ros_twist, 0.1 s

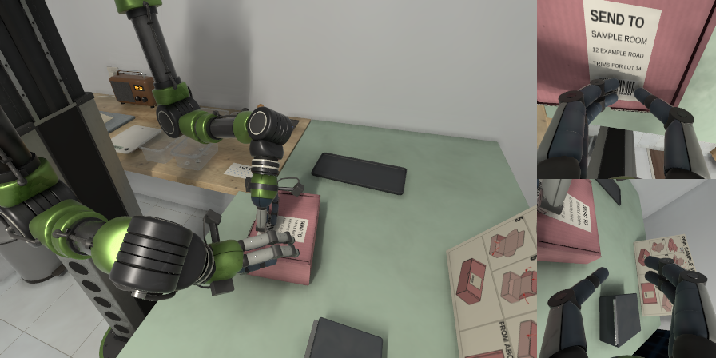R 506 -180 182, 69 60 -39, 56 -10 82, 50, tips 0 -34 146, 12 33 147, -12 33 146. L 444 -27 90, 0 0 -100, 0 -100 0, 21, tips 0 20 145, 12 -18 146, -12 -19 146. Base. Camera 580 -496 588, -21 78 -59, 97 23 -4

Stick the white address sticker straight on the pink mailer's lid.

right_twist: {linear: {x: 0.000, y: 0.000, z: 0.000}, angular: {x: 0.00, y: 0.00, z: 0.00}}
right_gripper: {position: 0.050}
right_thumb: {thumb_x: 0.000, thumb_y: 0.000, thumb_z: 0.000}
right_index: {index_x: 0.000, index_y: 0.000, index_z: 0.000}
right_middle: {middle_x: 0.000, middle_y: 0.000, middle_z: 0.000}
left_twist: {linear: {x: 0.004, y: 0.009, z: 0.074}, angular: {x: 0.00, y: 0.00, z: 0.00}}
left_gripper: {position: 0.024}
left_thumb: {thumb_x: 0.000, thumb_y: 0.019, thumb_z: -0.007}
left_index: {index_x: 0.000, index_y: -0.023, index_z: -0.004}
left_middle: {middle_x: 0.000, middle_y: -0.030, middle_z: -0.006}
cmd_vel: {linear: {x: 0.000, y: 0.000}, angular: {z: 0.00}}
